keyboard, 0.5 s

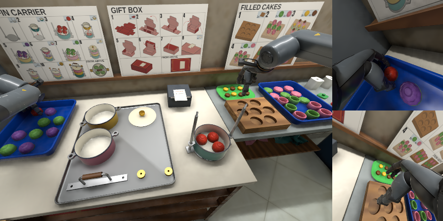R 345 361 538, 0 100 0, 24 0 97, 76, tips 17 0 124, 28 93 125, 6 93 124, -13 40 67. L -658 489 514, 4 100 7, 92 -1 -39, 31, tips 16 -13 124, 26 -79 125, 6 -44 75, -13 -40 67. Base. Head -7 43. Camera 511, 0 69 73, 100 0 0

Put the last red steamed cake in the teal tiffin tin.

R> x1 L> f1 x8 thumb 1 -4 0 index 0 6 0
